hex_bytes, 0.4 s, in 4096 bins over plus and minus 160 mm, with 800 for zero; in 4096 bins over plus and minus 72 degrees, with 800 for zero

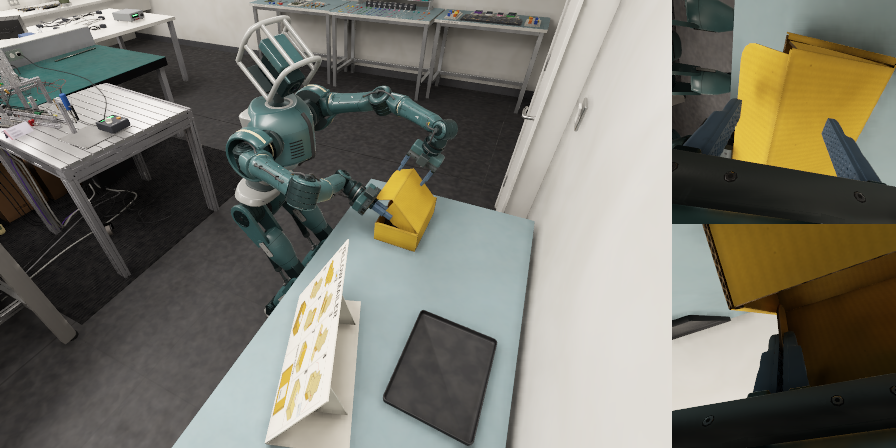R 176 810 974, 80 38 -46, 52 -8 85, 2. L 264 727 1099, -35 92 18, 81 39 -43, 83. Base. Camera 926, -1 66 75, 100 1 0

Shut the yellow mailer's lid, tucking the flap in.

80880A8038057FC801DCA8177DF8DF7EA7F77F53F0800800800
